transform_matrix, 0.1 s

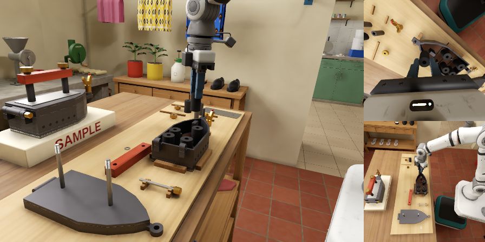R 566 -43 976, 1 0 -100, -84 55 -1, 28. Camera 175 529 1139, 57 -75 -34, -78 -62 5
matrix: -0.548 -0.836 0.008 0.566 -0.836 0.548 -0.004 -0.043 -0.001 -0.009 -1.000 0.976; gripper: 0.028

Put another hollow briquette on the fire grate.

matrix: -0.511 -0.859 0.014 0.559 -0.859 0.511 0.003 0.004 -0.010 -0.010 -1.000 0.963; gripper: 0.023
